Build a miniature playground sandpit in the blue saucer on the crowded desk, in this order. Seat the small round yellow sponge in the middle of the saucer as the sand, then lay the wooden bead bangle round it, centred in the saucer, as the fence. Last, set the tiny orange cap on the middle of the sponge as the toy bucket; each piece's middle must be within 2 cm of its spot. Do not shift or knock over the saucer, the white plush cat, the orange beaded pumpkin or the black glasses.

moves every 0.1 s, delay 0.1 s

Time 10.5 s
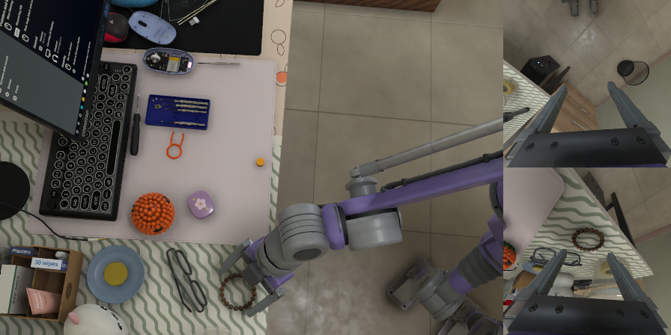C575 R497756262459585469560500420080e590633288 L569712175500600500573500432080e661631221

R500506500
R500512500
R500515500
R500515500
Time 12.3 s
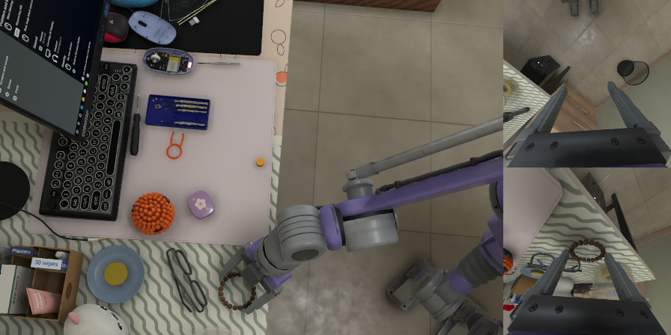C575 R496759262459586469560500420070e588635288 L569712175500600500573500432080e661631221

R465471512
R454483515
R448493516
R447498514
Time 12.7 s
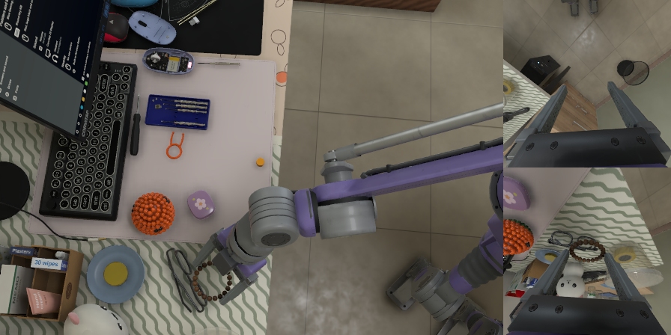C575 R483746267459586469560500420070e588634291 L569712175500600500573500432080e661631221

R446500510500500501500
R447504505
R448511501
R452518499
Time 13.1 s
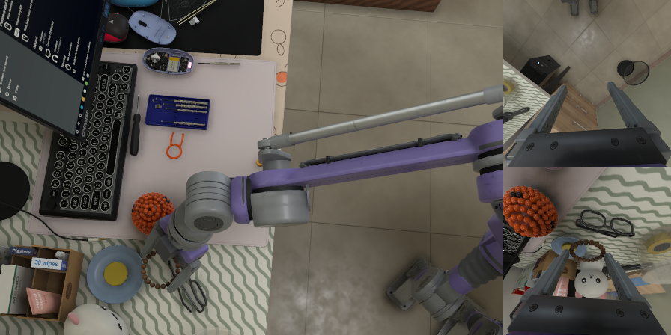C575 R462746271459586468561500421070e574644292 L569712175500600500573500432080e661631221

R459522497
R470521497
R481515498
R490509500
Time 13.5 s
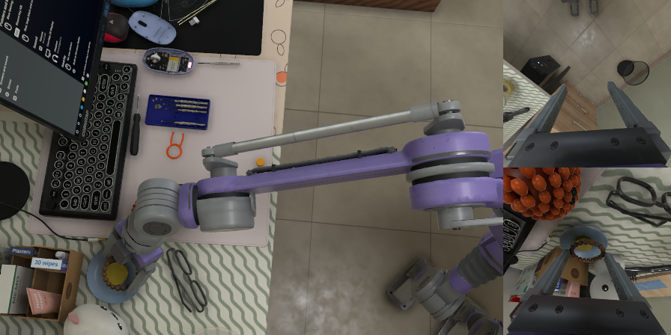C575 R442755270459585468561500421070e561659293 L569712175500600500573500432080e661631221

R495504500
R498501500
hold
R500500500
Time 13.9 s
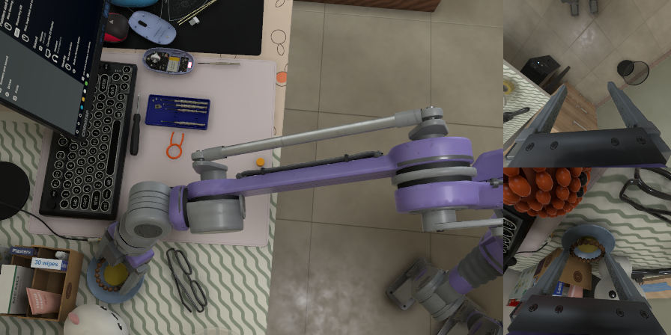C575 R439757270458585468561500420070e559663293 L569712175500600500573500432080e661631221

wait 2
R500505500
R500509499
R500508499
R500506500
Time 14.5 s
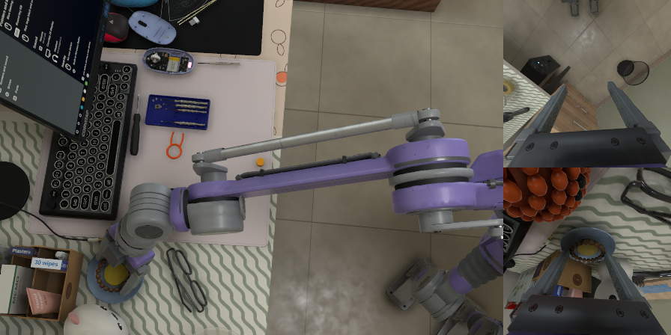C575 R439760270458585468561500420070e558664293 L569712175500600500573500432080e661631221

hold
hold
hold
R500500500500500500510
R500500500500500500503
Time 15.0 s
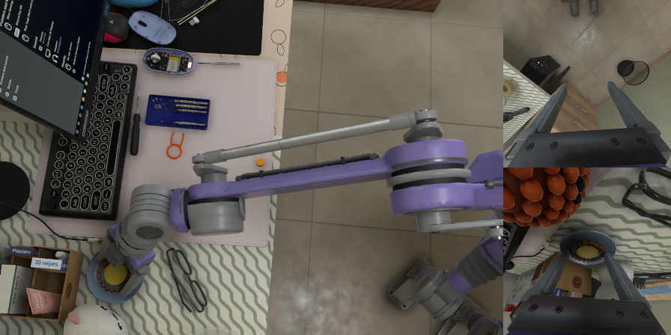C575 R439761270458585468561500420070e558665293 L569712175500600500573500432080e661631221

hold
hold
hold
hold
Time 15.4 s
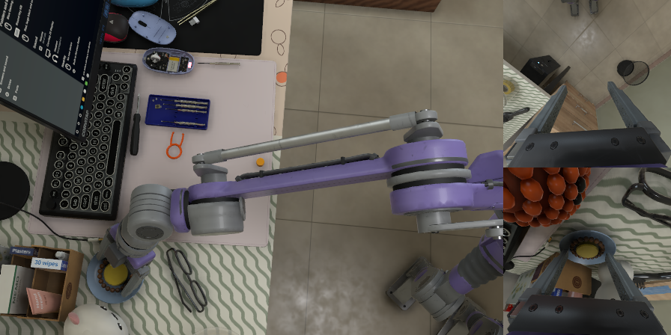C575 R439761270458585468561500420073e558665293 L569712175500600500573500432080e661631221

R500492500
R502483502
R511475512
R521470523
